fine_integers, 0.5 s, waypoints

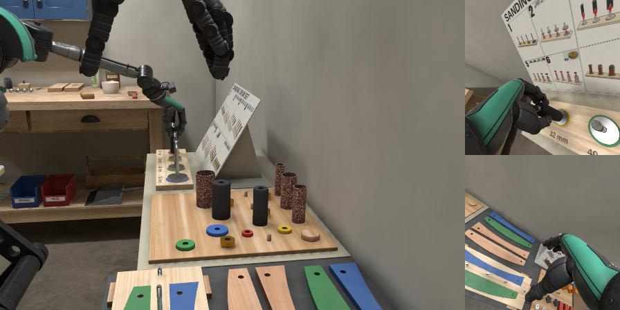R 417 -384 414, 0 0 -100, 100 0 0, 96, tips 15 -12 123, 21 106 124, 4 106 125, -13 107 122, -28 104 102. L 422 674 107, 0 1 -100, -73 -68 -1, 19, tips 15 -28 124, 24 -62 125, 6 -63 125, -10 -43 56, -22 -41 51. Base. Camera 439 -808 445, 12 95 -27, 99 -12 1
41729,-38402,41412,-22205,-22223,25,9600,1501,-1196,12309,2110,10565,12424,397,10622,12531,-1252,10668,12163,-2813,10436,10223,42249,67424,10683,-28686,12477,63,1914,1525,-2815,12440,2408,-6175,12526,551,-6282,12457,-1003,-4259,5578,-2176,-4140,5076,0,0,0

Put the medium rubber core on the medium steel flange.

41734,-38420,41404,-22205,-22223,25,9600,1493,-1193,12310,2112,10562,12425,393,10620,12531,-1256,10666,12164,-2816,10434,10224,42272,67413,9741,-28668,12468,68,2339,1508,-2572,12449,2375,-6472,12524,566,-6561,12473,-1057,-4209,5586,-2132,-4142,5070,-13,-21,-1
